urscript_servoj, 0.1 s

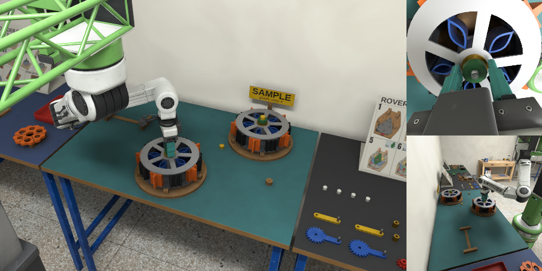R joints -70 56 101 123 -56 -99 -3, 636 -9 116, 0 0 -100, -77 -64 0, 45. Torso joints 538. Base. Camera -287 -543 984, 73 32 -60, 40 -92 0
servoj([-1.2291, 0.9851, 1.7713, 2.1498, -0.9780, -1.7335, -0.0526])
rq_move(134)
set_torso([0.538])
set_base([0.000, 0.000, 0.0000])

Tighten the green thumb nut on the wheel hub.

servoj([-1.2304, 0.9844, 1.7710, 2.1506, -0.9769, -1.7334, -0.5226])
set_base([0.000, 0.000, -0.0001])
